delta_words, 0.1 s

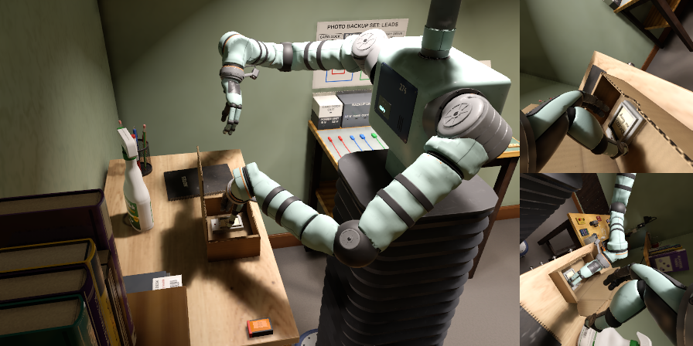R -83 522 1047, -33 94 -6, 25 3 -97, 58, tips 13 4 105, 18 74 106, 3 74 105. L -77 731 918, -30 95 -6, 19 0 -98, 59, tips 13 -4 105, 18 -77 105, 3 -75 105. Base. Camera 773, 1 54 84, 100 -1 0

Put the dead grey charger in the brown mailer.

R right 0 tipaway 0 open 1t500500500i500500500m500500500 L right 7 up 46 near 3 tipaway 0 close 1t500500500i500501500m500500500
